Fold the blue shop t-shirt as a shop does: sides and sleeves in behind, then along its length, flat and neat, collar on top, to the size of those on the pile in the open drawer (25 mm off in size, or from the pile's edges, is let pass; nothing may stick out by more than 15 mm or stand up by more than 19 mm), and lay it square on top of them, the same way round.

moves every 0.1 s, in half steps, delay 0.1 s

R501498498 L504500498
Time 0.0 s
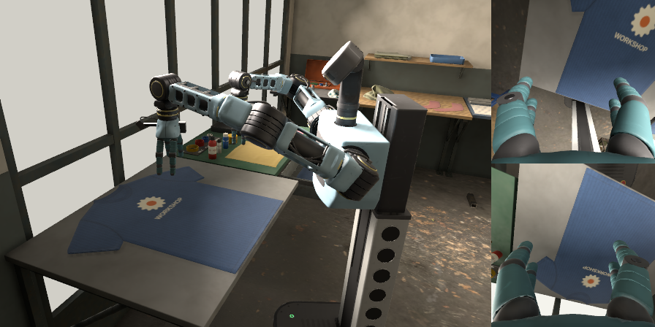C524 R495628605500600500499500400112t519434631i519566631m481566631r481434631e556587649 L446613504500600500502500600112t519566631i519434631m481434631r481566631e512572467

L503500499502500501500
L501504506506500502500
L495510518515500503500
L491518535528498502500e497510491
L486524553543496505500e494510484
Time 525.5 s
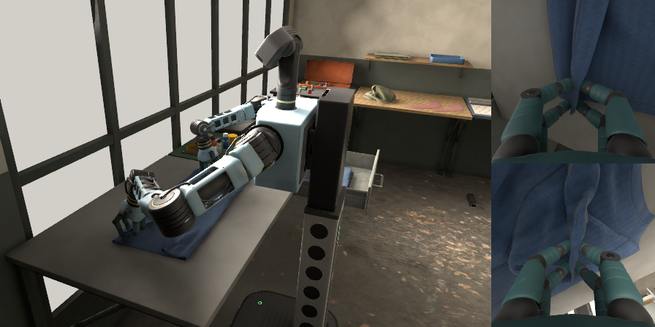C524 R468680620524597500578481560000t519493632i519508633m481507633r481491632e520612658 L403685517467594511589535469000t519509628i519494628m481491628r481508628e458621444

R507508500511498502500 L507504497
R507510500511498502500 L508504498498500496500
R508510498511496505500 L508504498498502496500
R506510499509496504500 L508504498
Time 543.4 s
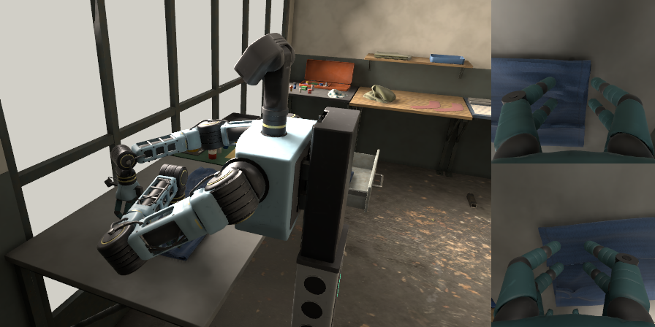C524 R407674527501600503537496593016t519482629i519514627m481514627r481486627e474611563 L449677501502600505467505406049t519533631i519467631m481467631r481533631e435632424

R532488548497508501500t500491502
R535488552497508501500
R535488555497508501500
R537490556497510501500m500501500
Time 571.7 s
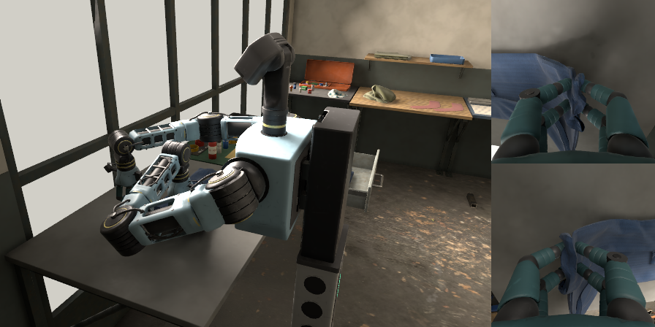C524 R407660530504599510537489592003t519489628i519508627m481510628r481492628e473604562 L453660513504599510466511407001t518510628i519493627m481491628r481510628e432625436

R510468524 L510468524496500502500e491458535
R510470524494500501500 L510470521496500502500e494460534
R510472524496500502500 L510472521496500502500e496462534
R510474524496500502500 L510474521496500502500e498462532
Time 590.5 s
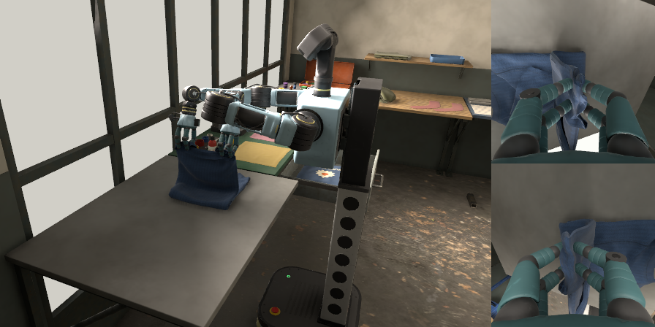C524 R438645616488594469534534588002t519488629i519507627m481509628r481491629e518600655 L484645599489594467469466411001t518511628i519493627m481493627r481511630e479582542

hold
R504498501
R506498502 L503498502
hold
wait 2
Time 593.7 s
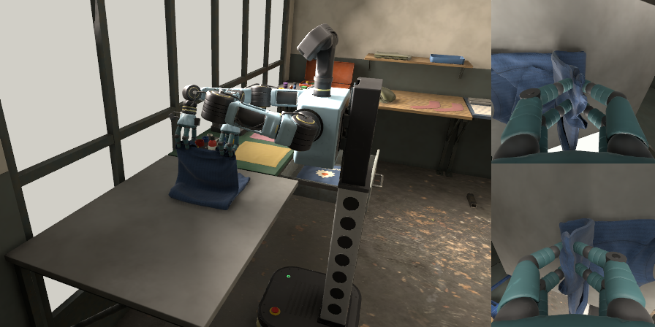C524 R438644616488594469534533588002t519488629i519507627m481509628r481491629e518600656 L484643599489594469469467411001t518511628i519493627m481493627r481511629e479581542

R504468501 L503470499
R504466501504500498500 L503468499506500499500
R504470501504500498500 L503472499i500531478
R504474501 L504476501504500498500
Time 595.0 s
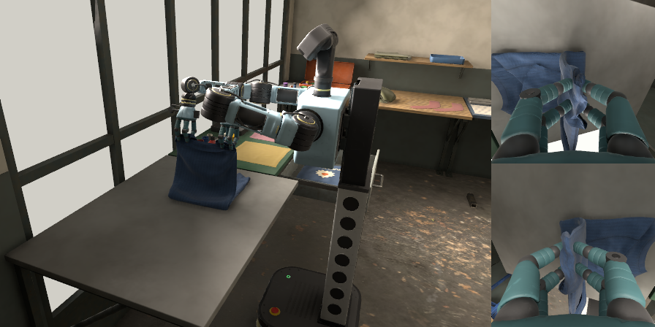C524 R438637615490595472535530589002t519488629i519507627m481509628r481491629e517595650 L484637598490595472469470410001t518511628i519493627m481493628r481511629e479579537

B500541500
B501550500
B501556500
B501557500
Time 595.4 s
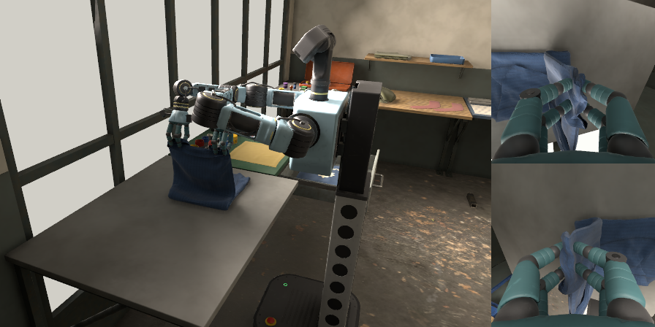C524 R431637595490595472534530589002t519488629i519507627m481509628r481491629e510595631 L476637578491596472469471410001t518511628i519493627m481493628r481511629e472579518

B500553499
B500545499
B500534500
B500521500
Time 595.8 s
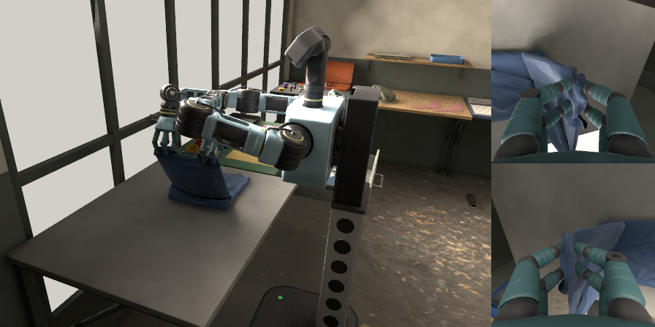C524 R424637576490596472535529589002t519488629i519507627m481509628r481491629e503595613 L469637559491596473468471410001t518511628i519493627m481493628r481511629e465579500

hold
hold
hold
hold
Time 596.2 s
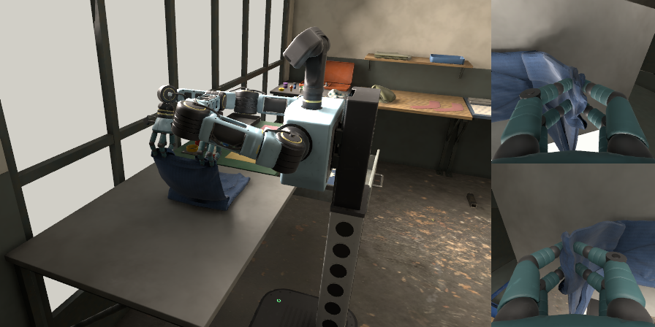C524 R423637576490595472535530589002t519488629i519507627m481509628r481491629e503595611 L469637559490596472468470410001t518511628i519493627m481493628r481511629e464579499

hold
hold
hold
hold
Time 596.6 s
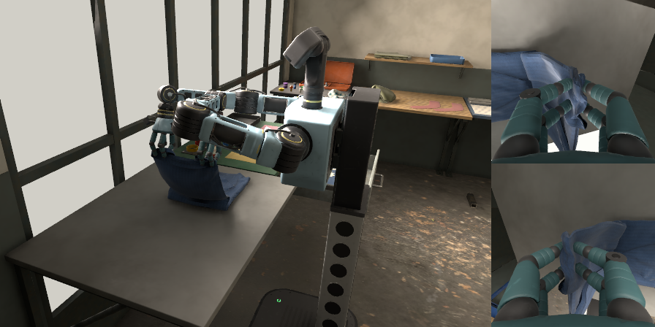C524 R423637575490595472535530589002t519488629i519507627m481509628r481491629e502595611 L469637558491596472468471410001t518511628i519493627m481493628r481511629e464579498

hold
hold
hold
hold
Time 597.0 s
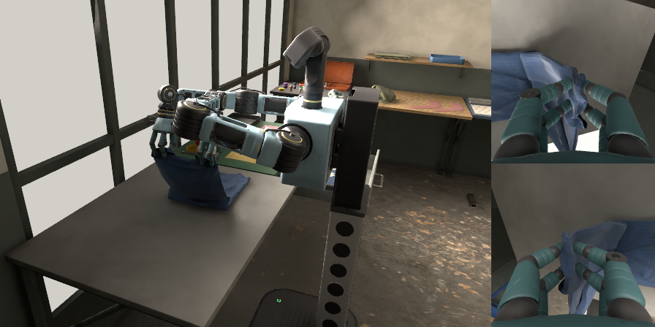C524 R423637575490595472535530589002t519488629i519507627m481509628r481491629e502595611 L469637558490596472468471410001t518511628i519493627m481493628r481511629e464579498

hold
hold
hold
hold
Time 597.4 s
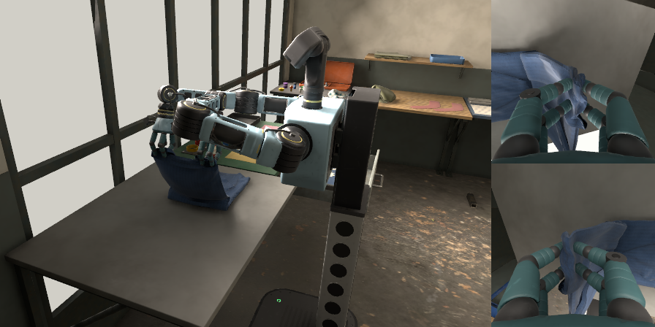C524 R423637575490595472535530589002t519488629i519507627m481509628r481491629e502595611 L469637558490596472468471410001t518511628i519493627m481493628r481511629e464579498

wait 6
B500505500
B500517500
B500533500
B500544500
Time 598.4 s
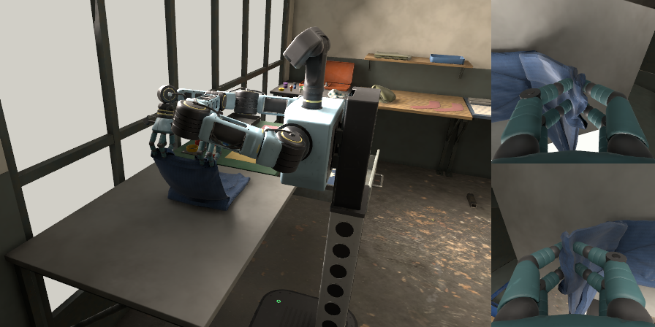C524 R422637573489595471535531589002t519488629i519507627m481509628r481491629e500595604 L468637556490595472468470410001t518511628i519493627m481493628r481511629e462579492

B500546501
B500539501
B500526500
hold
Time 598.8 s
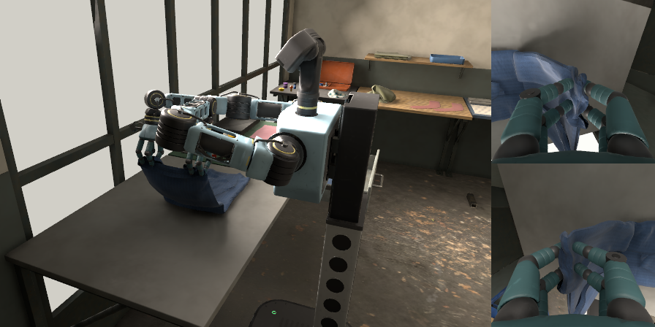C524 R415637552490596473535529589002t519488629i519507627m481509628r481491629e494595589 L460637535491596473469472409001t518511628i519493627m481493628r481511629e456579476

hold
hold
hold
hold
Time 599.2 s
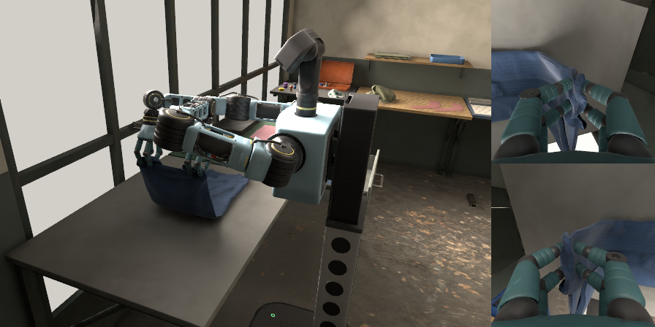C524 R415637555490595472535530589002t519488629i519507627m481509628r481491629e494595589 L461637538490595472468470410001t518511628i519493627m481493628r481511629e456579476

hold
hold
hold
hold
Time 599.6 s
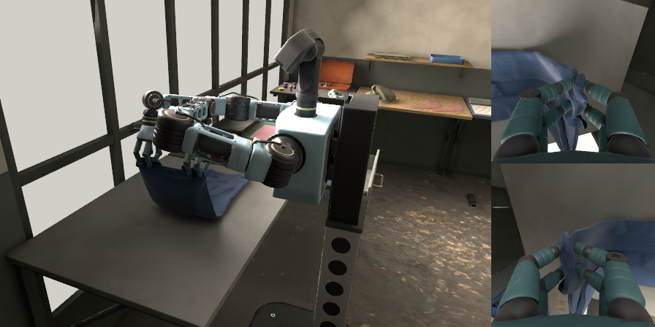C524 R415637553490595472535530589002t519488629i519507627m481509628r481491629e494595589 L461637536491596472468471410001t518511628i519493627m481493628r481511629e456579476

hold
hold
hold
hold
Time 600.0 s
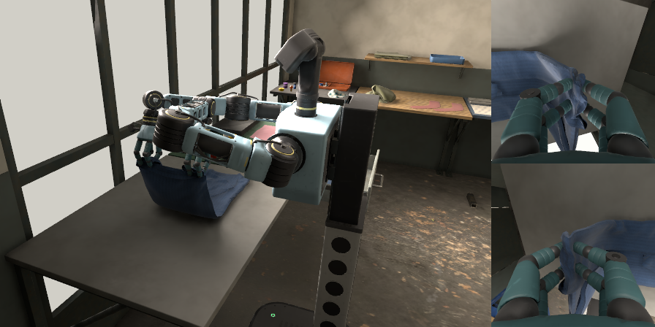C524 R415637553490595472535530589002t519488629i519507627m481509628r481491629e494595589 L461637536491596472468471410001t518511628i519493627m481493628r481511629e456579476

hold
B500495500
B500484500
B500470500
B500457500
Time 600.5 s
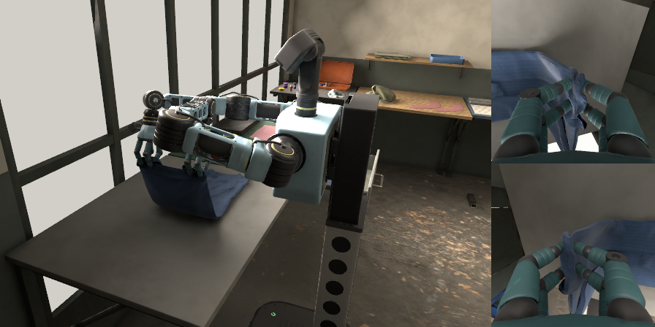C524 R416637556490596473535529589002t519488629i519507627m481509628r481491629e497595595 L462637539491596473468471410001t518511628i519493627m481493628r481511629e458579482

B500447500
B501441500
B501439499
B500440499
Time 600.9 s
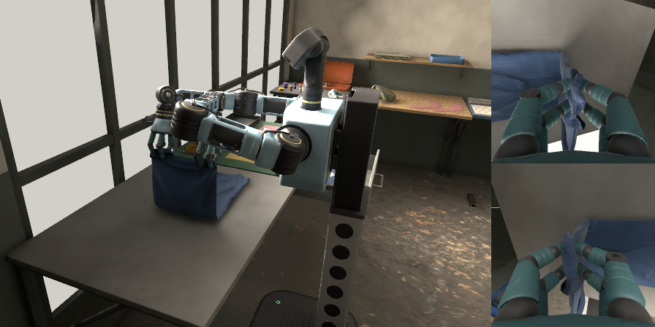C524 R425637579490595472535530589002t519488629i519507627m481509628r481491629e505595618 L470637562490596472468471410001t518511628i519493627m481493628r481511629e466579505

B500444500
B500452500
B500463500
B500476500
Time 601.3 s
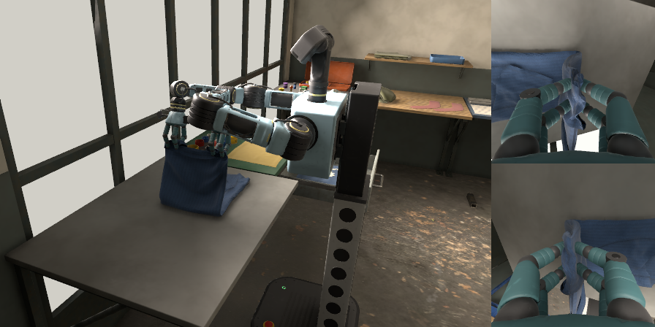C524 R433637601489595472535530589002t519488629i519507627m481509628r481491629e512595638 L478637584490595472468470410001t518511628i519493627m481493628r481511629e473579525

hold
hold
hold
hold
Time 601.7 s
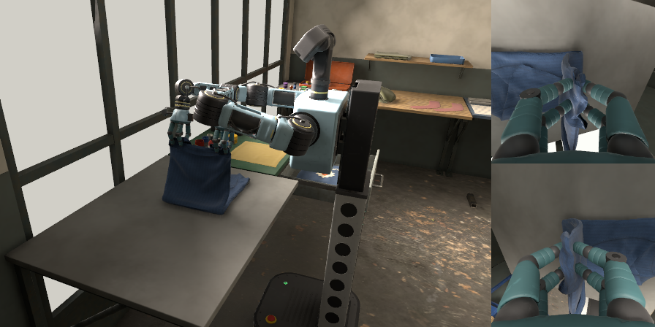C524 R434637604490595472535530589002t519488629i519507627m481509628r481491629e513595639 L479637587490596472468471410001t518511628i519493627m481493628r481511629e474579527

hold
hold
hold
hold
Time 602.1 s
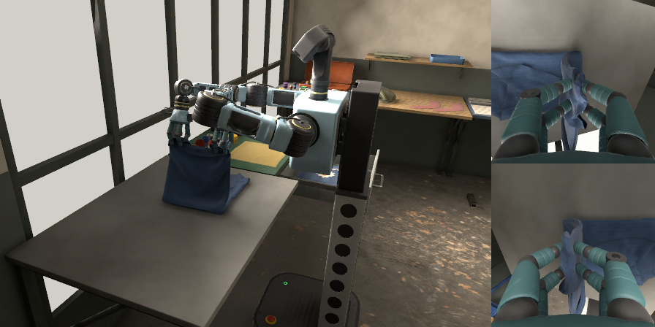C524 R434637604490595472535530589002t519488629i519507627m481509628r481491629e513595640 L479637587490596472468471410001t518511628i519493627m481493628r481511629e474579527

hold
hold
hold
hold
hold
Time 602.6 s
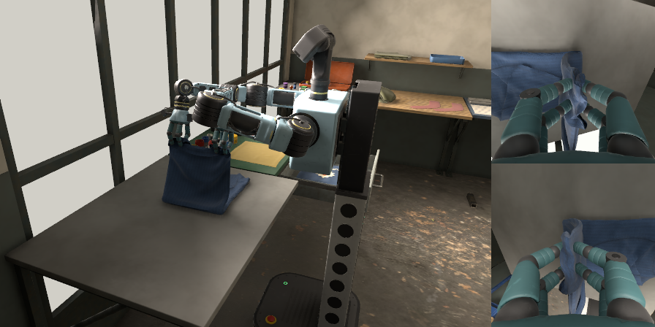C524 R434637604490595472535530589002t519488629i519507627m481509628r481491629e513595640 L479637587490596472468471410001t518511628i519493627m481493628r481511629e474579527

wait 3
R507500507 L506500506
R510500514 L508500513
R513502521502500501500 L510502521
R513504523 L512502525
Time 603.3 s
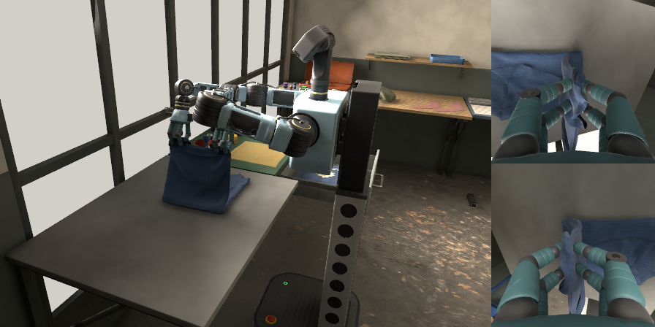C524 R434637606490596472535530589002t519488629i519507627m481509628r481491629e513595642 L480637589490596472468471410001t518511628i519493627m481493628r481511629e474579529

R514506526503500499500 L512504525503500499500
R514506526 L513506528
R515508527 L513508528
R514510529 L514510529
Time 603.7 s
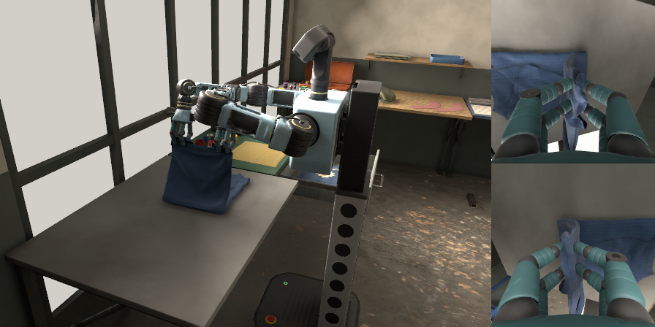C524 R436638610490596473535529589002t519488629i519507627m481509628r481491629e514597647 L481638593491596473468472409001t518511628i519493627m481493628r481511629e475580533

R515512532501500498500 L515512532503500499500
R516514533 L515514532
R516516533503498499500 L515516532
R515520532 L515520532
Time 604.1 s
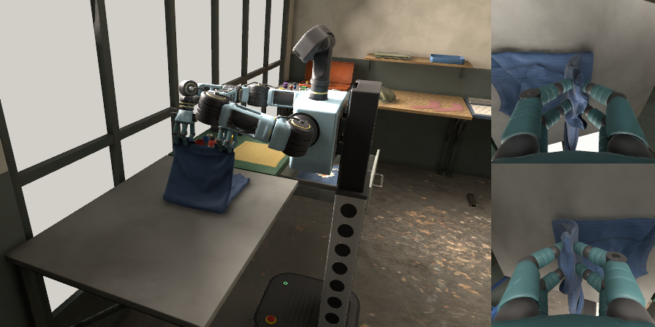C524 R438640615490596474535528590002t519488629i519507627m481509628r481491629e516598652 L483640598491596474468473409001t518511628i519493627m481493628r481511629e476582537

R515524532503500499500 L515524532503500499500
R515530532 L515530532
R516534533 L514534533
R516536533 L514536533
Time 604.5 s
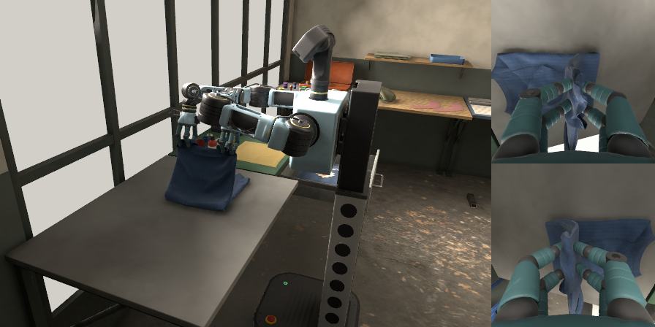C524 R440645620490596475535527590002t519488629i519507627m481509628r481491629e518601657 L485645603492596475468473409001t518511628i519493627m481493628r481511629e477584542

R516536533501500498500 L514538533503500499500e511514534
R515536534 L515538532e511518534
R515538532503500499500 L515538532e512516532
R515538532 L515538532e512522532
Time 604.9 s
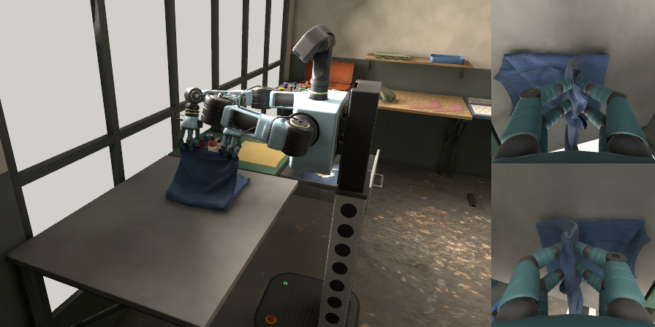C524 R442651626491597476535526590002t519488629i519507627m481509628r481491629e520604661 L487651609492597475468474409001t518511628i519493627m481493628r481511629e479587548

R515540532503500499500 L515538532504500501500
R515540532 L515540532
R515540532 L514540529
R514540529 L513540528
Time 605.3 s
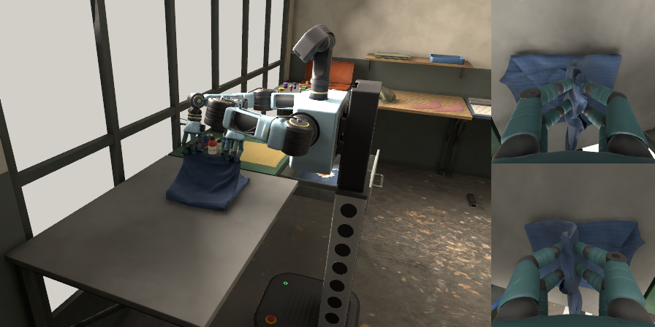C524 R444657631491597477535525590002t519488629i519507627m481509628r481491629e523607665 L489657614492597476468475409001t518511628i519493627m481493628r481511629e481591553

R513540528503500499500 L513540528503500499500
R512538525 L511538527
R510538524 L512538525503500499500
R512538522503500499500 L509538523
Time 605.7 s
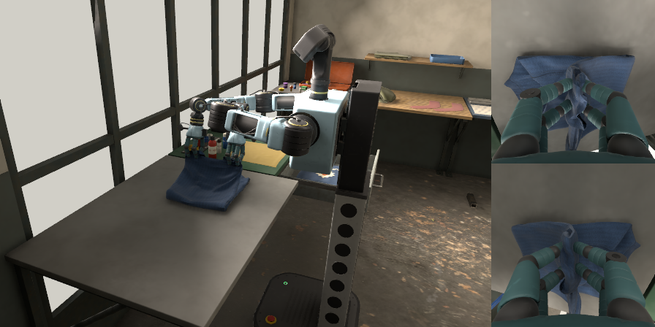C524 R446664635492597478535524590002t519488628i519507627m481509628r481491629e524610667 L491664619492597477468476408001t518511628i519493627m481493628r481511629e483595557

R510536521 L510538521504500501500
R511536519503500499500 L509536518
R509536518 L509536516
R509534516503500499500 L509534516503500499500
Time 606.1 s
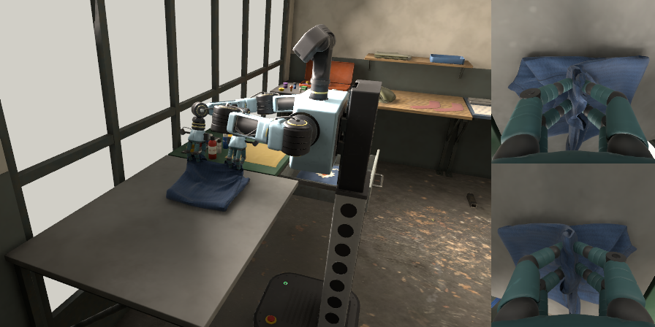C524 R447670639492597479535523591002t519488628i519507627m481509628r481491629e526612669 L492670622492597478468477408001t518511628i519493627m481493628r481511629e485598560

R507532514 L508532513
R508532513 L508532513503500499500
R508530513 L507530512
R508528510503500499500 L507528512503500499500
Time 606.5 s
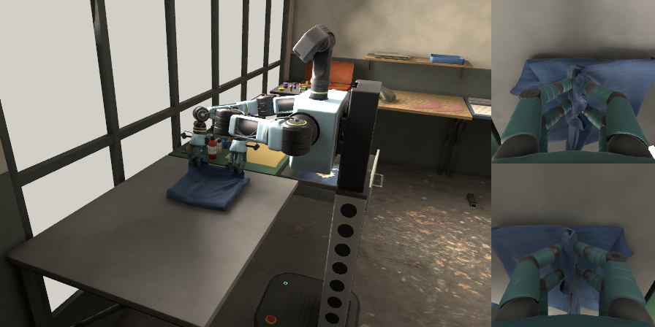C524 R448675641492598479535522591002t519488628i519507627m481509628r481491629e527614669 L493675625493598479468478408001t518511628i519493627m481493628r481511629e487602563

R506526509 L506526509e510512509
R506524509 L506524509e513510513
R506522506 L506522506503500499500
R506518506 L504520505
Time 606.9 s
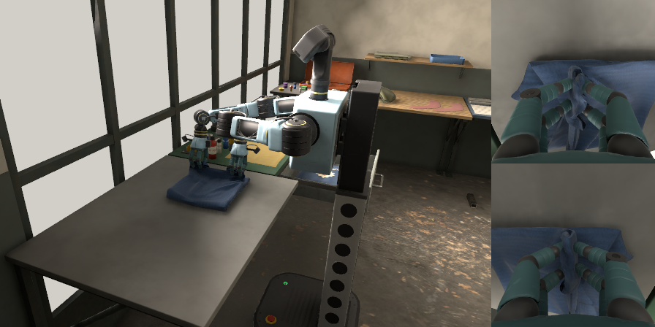C524 R448680643492598480535521591002t519488628i519507627m481509628r481491629e527616669 L494679626493598480468479408001t518511628i519493627m481493628r481511629e489604565

R505512503 L503514502
hold
hold
R501500498
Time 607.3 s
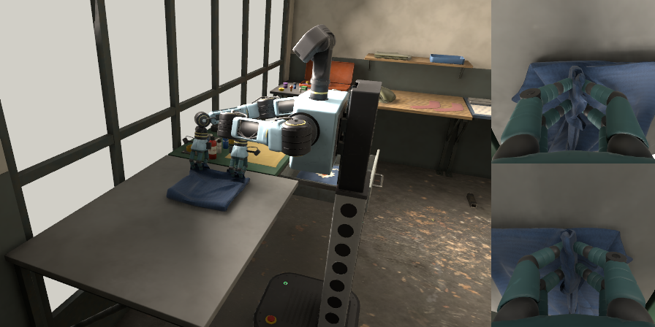C524 R449681644492598480535521591002t519488628i519507627m481509628r481491629e528617669 L494681627493598481468479407001t518511628i519493627m481493628r481511629e489605565

hold
hold
hold
R502498497
hold
L501498496
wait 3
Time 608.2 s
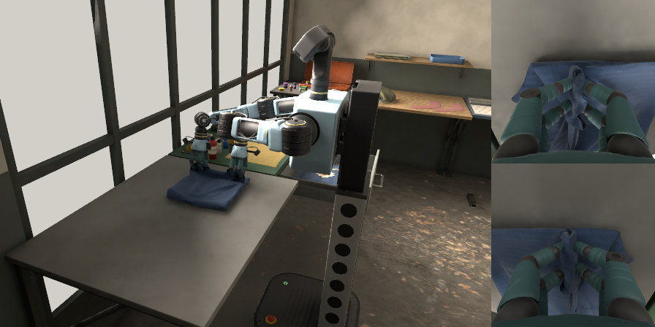C524 R449681644492598480535521591002t519488628i519507627m481509628r481491629e528617669 L494681627493598481468479407001t518511628i519493627m481493628r481511629e489605565

R501498498503500499500r500534475 Lm500532477r500464474
R501498498504500498500t500517492i500478487m500476486r500526484 L501500498503500499500t500484492i500522486m500524485r500472483
R501498498506500499500t500503499i500497499m500495498r500506497 Lt500498499i500503498m500504498r500491496
R503498499506500499500t500491503i500513504m500511503r500489502 L500500500506500499500t500510502i500487503m500488503r500508501
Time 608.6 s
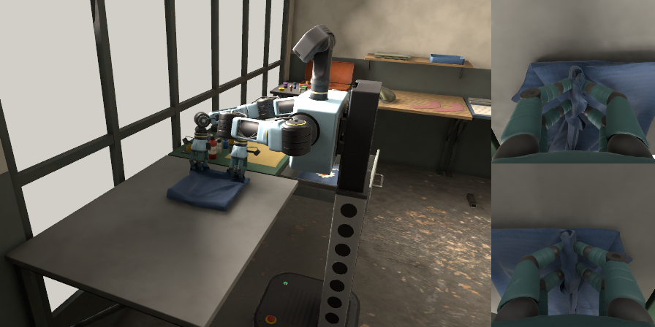C524 R449682644493598482536519591003t519488629i519507627m481509628r481490629e527616669 L494681627493598481468480407002t518511628i519493627m481492628r481511630e489605564

R503500502506500499500t500489502i500516504m500514503r500486502 L502500501t500512503i500483504m500484503r500512502
R505500503504500498500t500489502i500516503m500515503r500486502 L503500502506500499500t500512503i500483504m500484503r500513502
R504500505504500498500m500510501 L504500505506500499500t500507501i500490502r500510501
R506500506504500498500t500495500i500507500m500506500r500494500 L504500505506500499500t500505500i500494500m500494500r500507500
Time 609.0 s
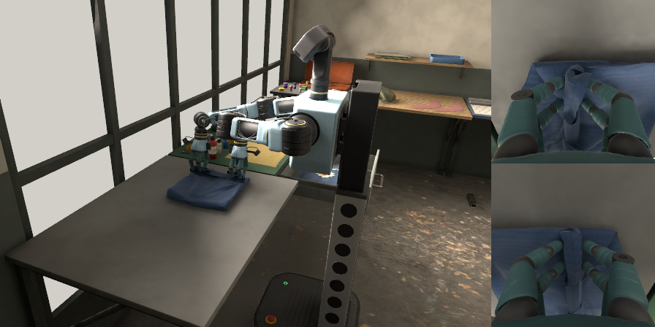C524 R449682645494599484536517592031t519476631i519523631m481524631r481477631e527616669 L494682628494599484468483407032t518524631i519476631m481476631r481524631e488605564

R504500508506500499500 L504500508504500498500m500497500r500504500
R506500509506500499500t500496500i500504500m500504500r500496500 L504500508504500498500t500504500i500496500m500496500r500504500
R506500509506500499500 L506500509504500498500
R508500510507500497500t500496500i500504500m500505500r500495500 L506500509506500499500t500504500i500495500m500496500r500504500
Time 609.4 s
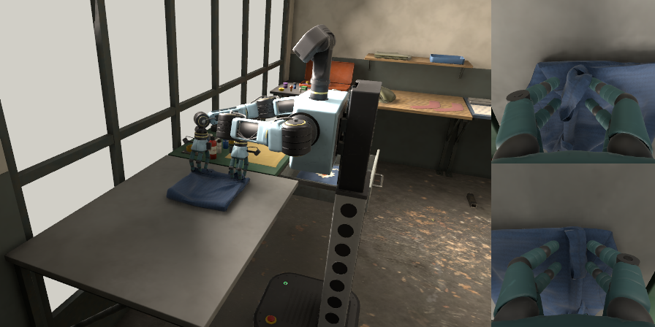C524 R450682646495599487536514592040t519472631i519528631m481528631r481472631e527616669 L495682629495599486468485407040t518528631i519472631m481472631r481528631e489605564

R508500510 L506500509506500499500m500497500
R508500510504500498500t500496500i500505500m500505500r500495500 L505500511506500499500t500504500i500495500m500495500r500505500
R506500509504500498500 L505500511506500499500
R506498509506500499500t500495500i500505500m500505500r500495500 L507500512506500499500t500505500i500495500m500495500r500505500
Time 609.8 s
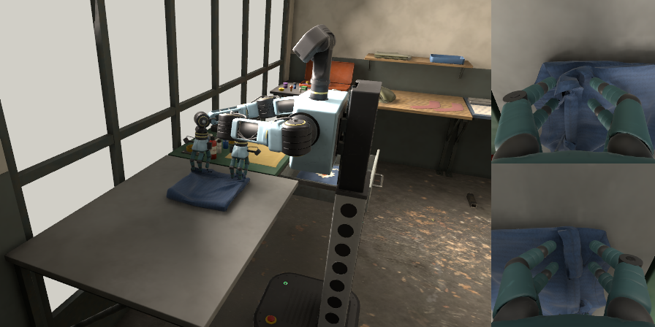C524 R451682648496599489536512593049t519467631i519533631m481533631r481467631e527615669 L496682631496599489468488406049t518532631i519467631m481467631r481533631e489606564

R507498512506500499500 L507500512506500499500
R507498512506500499500m500502500 L508500510506500499500i500498500
L506500506504500498500i500499500
hold
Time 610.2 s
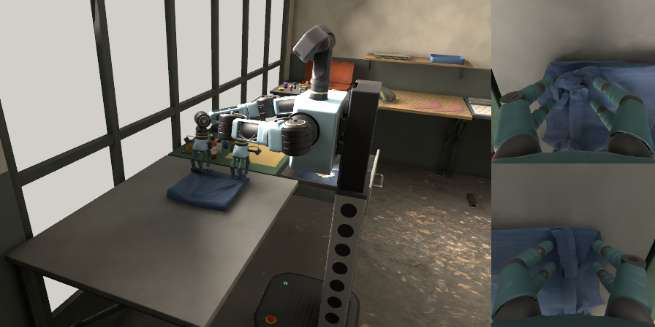C524 R451682650497600492536509593056t519464631i519536631m481536631r481464631e528615670 L497682633497600491468491406056t518536631i519464631m481464631r481536631e489606565

hold
L501498498
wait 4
R502498497
hold
hold
hold
R499498494504500498500 L499498494503500499500
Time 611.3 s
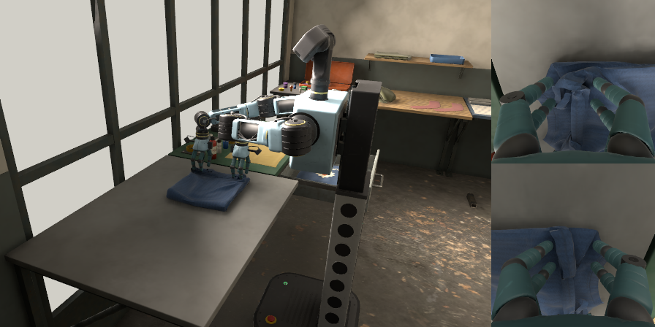C524 R451682650497600492536509593056t519464631i519536631m481536631r481464631e528615670 L497682634497600492468491406056t518536631i519464631m481464631r481536631e489606565

R498498492507500497500 L498498492506500499500
R496498488509500497500 L496500488509500497500
R497498486509500497500 L496500485512500496500
R497500486512500496500 L496500485512500496500
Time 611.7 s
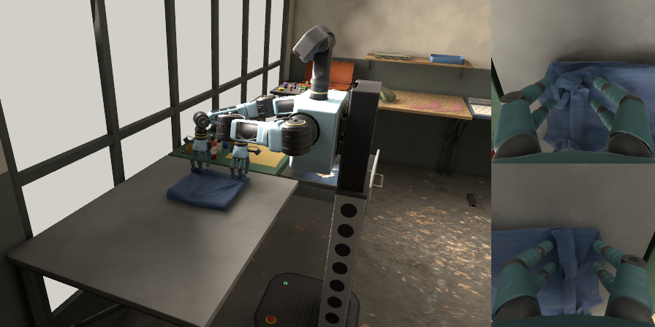C524 R451682649498600496536504593056t519464631i519536631m481536631r481464631e526615667 L496682632498600496467495406056t518536631i519464631m481464631r481536631e487606562

R497500486513500495500 L496500485512500496500
R498502489516500494500 L496502488513500495500
R498502492516500494500 L498502489516500494500
R500502493516500494500 L498504492519500493500
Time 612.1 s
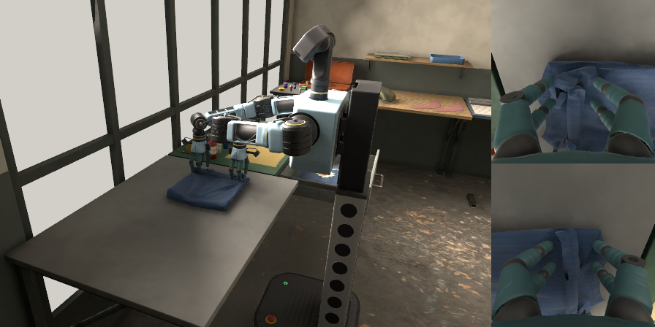C524 R450683648502600504536496593056t519464631i519536631m481536631r481464631e523614663 L495683631501600503467503405056t518536631i519464631m481464631r481536631e483607557

R501504496519500493500 L499504494519500493500e479502467
R504506498520500492500 L501506496519500493500
R503506499519500493500 L503506499519500493500
R505502503519500493500 L503504502519500493500
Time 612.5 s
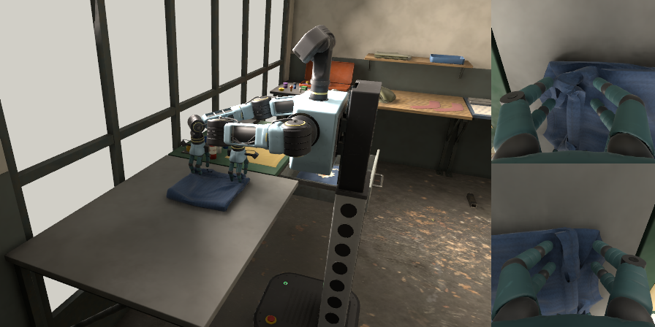C524 R450684648506599513536485592056t519464631i519536631m481536631r481464631e520614659 L495684631504599513468514406056t518536631i519464631m481464631r481536631e480607551

R506500506516500494500 L504502505516500494500
R507498512513500495500 L508500510513500495500
R510498517512500496500 L509498516512500496500
R511496519509498497500 L511498519509500497500
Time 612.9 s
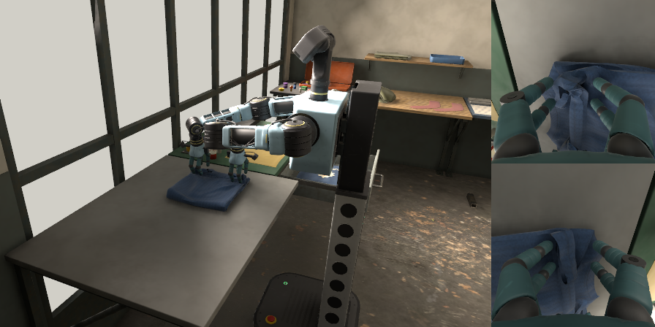C524 R451684650509597521535477591056t519464631i519536631m481536631r481464631e519614656 L496684632507597521468522408056t518536631i519464631m481464631r481536631e479608549

R512496522 L512496522508500498500
R512496522504500498500 L513498523
R513498523 L512498522503500499500
R513498523 L512498522
